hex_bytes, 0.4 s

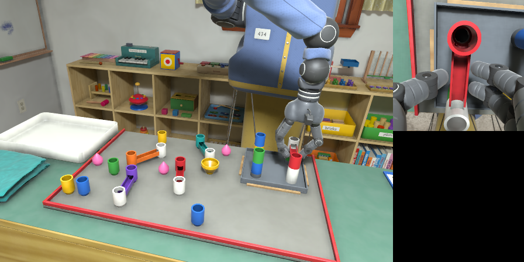R 327 453 784, -3 100 0, -97 -3 23, 28, tips 0 -25 176, 15 26 177, -15 25 178. Base. Camera 548, 1 44 90, 100 -3 0

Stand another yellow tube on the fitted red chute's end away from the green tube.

7F385269B800800800B3E8007D180E80082480E800826800800800800
